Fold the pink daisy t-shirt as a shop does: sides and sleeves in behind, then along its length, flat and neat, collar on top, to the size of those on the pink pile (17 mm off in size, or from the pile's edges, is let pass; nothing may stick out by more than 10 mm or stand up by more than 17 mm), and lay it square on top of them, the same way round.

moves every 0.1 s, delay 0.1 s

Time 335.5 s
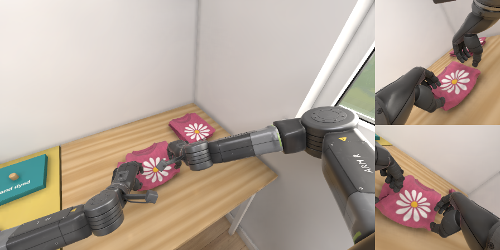C540 R487630350486598512458483589030t515524624i521569625m504569625r487569622l472572610e579559317 L458630331508592539515537408030t515476625i521431625m504431625r488430621l473428609e385595257

R496471512497500499500 L494471511497499500500e497481513
R494470515496500498500 L492470514496499500500
R493471518495501498500 L489471517495499499500i500499500
R491473521495501497500 L488473519494499499500
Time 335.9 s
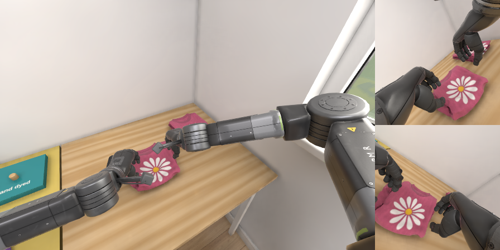C540 R486618355488599508458488590030t515524624i521569625m504569625r487570622l472572610e578551318 L455618336508593535516533407030t515476625i521431625m504431625r488430621l473428609e384589261

R491475524495501497500 L487475521494499499500
R490477525494500497500 L487477522494499500500
R491479525494500498500t500499500i500501500r500501500l500501500 L486479523494499500500t500501500m500499500
R491482524494500498500 L487481523493499499500
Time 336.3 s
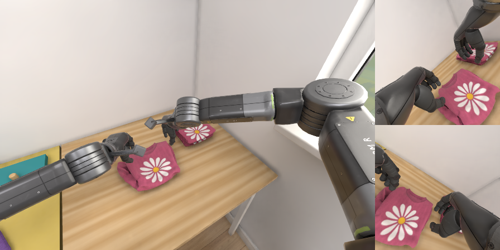C540 R482609363493600501458496591030t515524624i521569625m504569625r487570622l472572610e571544319 L450609343508596527518525405030t515476625i521430625m504431625r488430621l473428609e384582265

R491484523495501497500 L488483522494499499500
R491486521495501498500 L489486519495499499500
R493488518496500498500 L490489516495499500500e503488509
R496493511 L493493510
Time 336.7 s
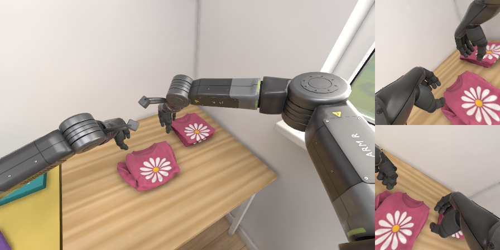C540 R479603372496600493459505591031t515524624i521570625m504569625r487571622l472573610e562542320 L445603352509598519519517403031t515476625i521430625m504430625r488430621l473428609e385577269

L498496504
hold
hold
hold
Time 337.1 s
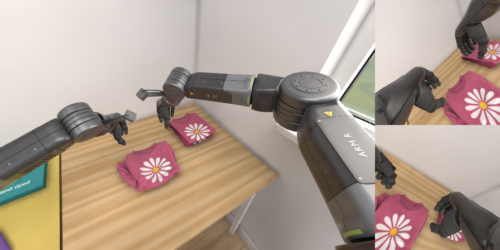C540 R477601375497600491459507591031t515524624i521570625m504569625r487571622l472573610e559542320 L443601354509598516520514403031t515476625i521430625m504430625r488430621l473428609e385574271

hold
hold
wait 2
R501501499 L501502499e501506500
R501508499e500512502 L501508500e504521501
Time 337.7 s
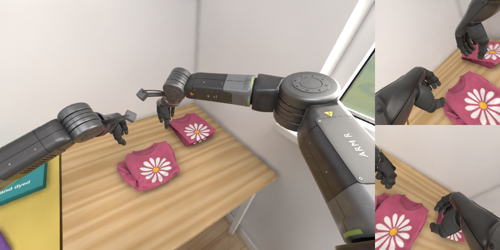C540 R478601375497600491459507591031t515524624i521570625m504569625r487571622l472573610e559542320 L443601354509598516520514403031t515476625i521430625m504430625r488430621l473428609e385574271

R501517500e501523504 L501517500e507537502
R501525500499501500500e502531506 L500524500499500500500e508546502
R501529500e502533507 L500528500e507547502
R501528499e502532507 L500527500e506544503
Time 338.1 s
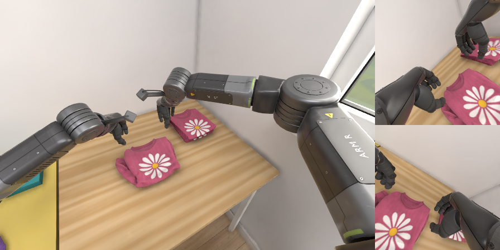C541 R478603373497599490459508591031t515524624i521570625m504569625r487571622l472573610e560543319 L444603352509598515520513403031t515476625i521430625m504430625r488430621l473428609e388580269

R500524499e503530507 L501524499e505541504
R501521499e503529507 L501522499e504539504
R501521499e503528507 L501521499e504537505
R501521499e503528508 L501522499e504537505
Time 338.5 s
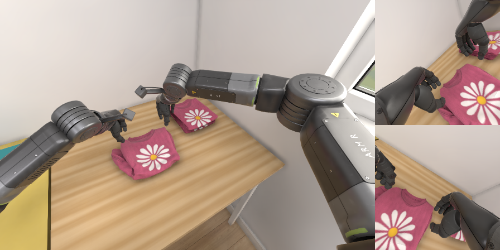C543 R479603369497599490459508591031t515524624i521570625m504569625r487571622l472573610e562546318 L444602348509598515520513403031t515476625i521430625m504430625r488430621l473428609e391587266

R500521499e503528508 L501521499e505538506
R500520499e503529508 L500520499e507540506
R501516498e504527508 L501516498e508539508
Re504522507 L501508498501500500500e509534510
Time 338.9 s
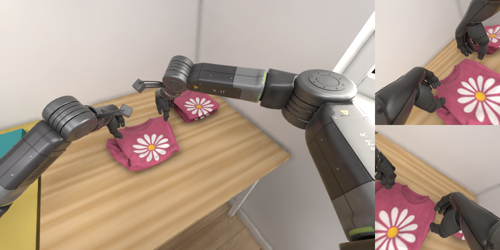C546 R480600363497599490460508591031t515524624i521570625m504569625r487571622l472573610e565545314 L446600342509598515519513403031t515476625i521430625m504430625r488430621l473428609e394589262

R501500498501499500500 Le508521507
L501497499
hold
hold
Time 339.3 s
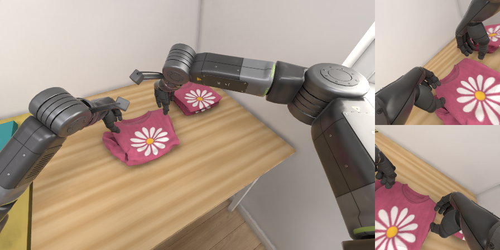C547 R481595359497600491459507591031t515524624i521570625m504569625r487571622l472573610e567544313 L446596339509598516519514403031t515476625i521430625m504430625r488430621l473428609e397593261

hold
R498501505499501500500t500501500r500499500l500499500 L497501505499501500500t500499500m500501500
R496500510i500499500 L494500509498501500500
R493500514500501501500 L492500514497502500500
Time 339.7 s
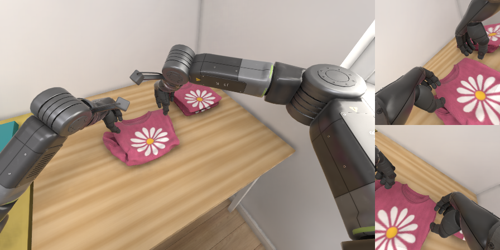C547 R480596361497600491460507591031t515524624i521570625m504569625r487570622l472572610e567545313 L446596340509598515519513403031t515476625i521430625m504430625r488430621l473428609e397593262

R492501516500501501500 L491501515496502500500
R492503517 L491503517496502500500
R492504517500501501500 L490504517496502500500
R492506516 L491505517496502500500
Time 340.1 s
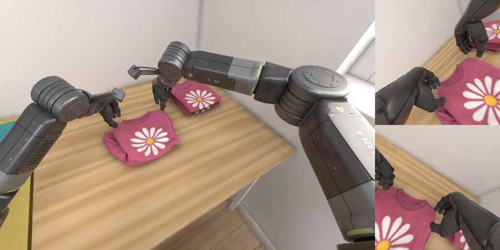C547 R477597367496599490460508592030t515525624i521569625m504569625r487570622l472572610e561546314 L442597346510599510516508402030t515476625i521430625m504431625r488430621l473428609e397591264

R493507516500501501500 L491506516496501500500
R494509514 L492507514496501500500
R495509512 L493509512496501500500
R496511510 L495511510496500500500
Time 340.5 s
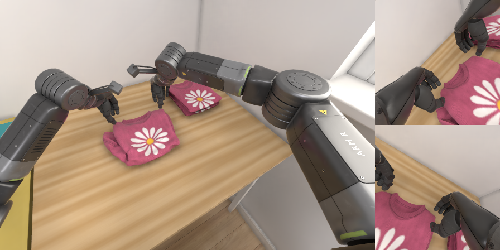C547 R474600374495599490461508592030t515525624i521569625m504569625r487570622l472572610e555548314 L438600352510599503514502401030t515476625i521430625m504431625r488430621l473428609e399589267

R497513508 L496513508496500500500
R498515506 L497514506497500500500
R498515504 L498515505498500500500
R499514503 L499515504498500500500
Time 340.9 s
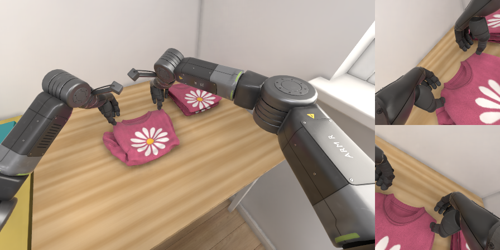C547 R473606377495599490461507592030t515525624i521569625m504569625r487570622l472572610e551551314 L437606355511599498514497401030t515476625i521430625m504431625r488430621l473428609e400589268

R500512502 L499513503
R500507501 L500508501499500500500
hold
R501499499
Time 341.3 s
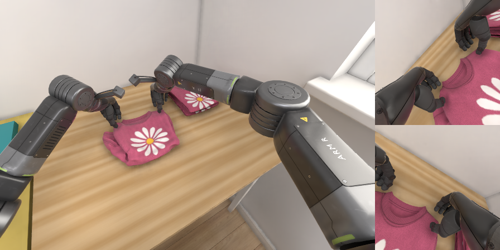C547 R472610378495599490461507592030t515525624i521569625m504569625r487570622l472572610e549554314 L436610356511599496514495401030t515476625i521430625m504431625r488430621l473428609e402590268

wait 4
L500498499
hold
hold
L501498499
hold
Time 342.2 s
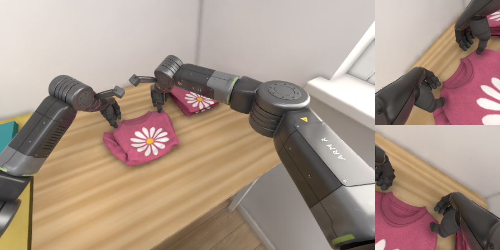C547 R472610378495599490461507592030t515525624i521569625m504569625r487570622l472572610e549554314 L436610356511599496514495401030t515476625i521430625m504431625r488430621l473428609e401590268

hold
R501500499 L500500500t500504500i500497500m500496500r500496500l500496500
R501501499 L500501500
R501502499 L500503500
R500503499501500500500 L500503500
R500503498 L500503500
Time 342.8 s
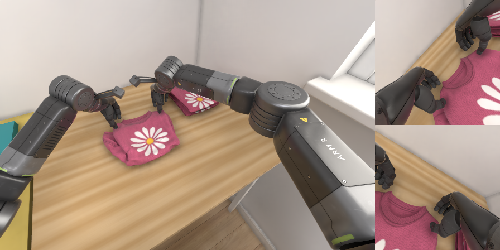C547 R472611378495599490461507592030t515525624i521569625m504569625r487570622l472572610e549554314 L436611357511599496514495401037t515479625i521427625m504427625r488427621l473424609e402590268

R500503498502499500500 L500503500
R501502499 L500503500
R501502499 L500502500
hold
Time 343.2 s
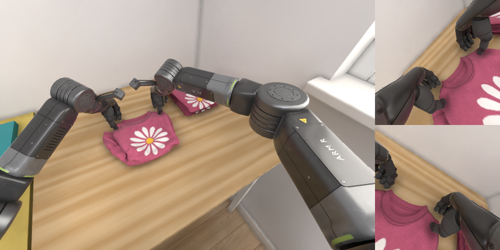C547 R472612378495600492461506592030t515525624i521569625m504569625r487570622l472572610e549555314 L436612357511599496514495401037t515480625i521427625m504427625r488426621l473424609e402591268

R501500499
hold
hold
Rt501499500 L500500499
R501500499 L500501499
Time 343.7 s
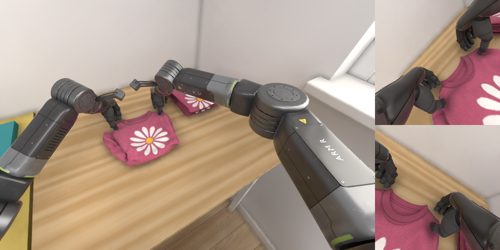C547 R472613378495600492461506592030t515525624i521569625m504569625r487570622l472572610e549555314 L435613357511599496514495401037t515480625i521427625m504427625r488426621l473424609e402591268

R501502499 L500502499t499500499
R501503499 L501502499
R501502499 L501502499
R501502499
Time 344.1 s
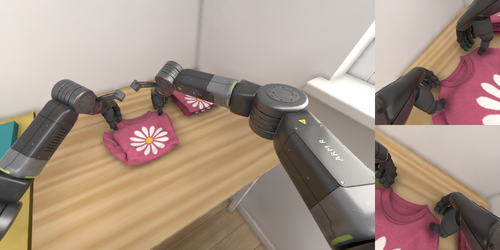C547 R472614378495600492461505592030t515524624i521569625m504569625r487570622l472572610e549556314 L435614357511599496514495401037t515480624i521427625m504427625r488426621l473424609e402591268

L500501500
R500502499 L500502500t499499501
Rt499500500
hold
R501502499
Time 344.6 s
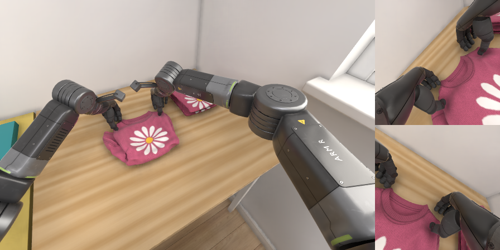C547 R472614378495600492461506592030t515524624i521569625m504569625r487570622l472572610e549556314 L435614358511599496514495401038t515480624i521427625m504427625r488426621l473424609e402591268

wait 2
L501502499501500500500i500499500
L501502499502500500500t499500500
Rt500501500 L500501498503500500500t500495500i500502500m500501500r500505500l500505500
L500502497t501487497i500507499m500504499r500506500l500506500
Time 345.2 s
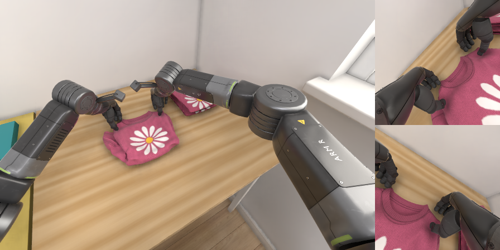C547 R472614378495600492461506592030t515524624i521569625m504569625r487570622l472572610e549556314 L436614358511599498514496401038t515480625i521426625m504427625r488426621l473424609e402592268

Ri500501500r500496500l500497500 L500502496t502478495i500511498m500506499
R502502498t501507499i500498500m500498500r500495500l500495500 L501501496t502475492i499513497m500508498r500504500l500504500
R502501497t500502500i500499500r500497500l500498500 L501500496m500506498r500503500l500503500
R502501496500500499500t500504500i500496500m500496500r500499500l501498500 L501499496499500500500t501489497i500507499m500506499r500505500l500505500
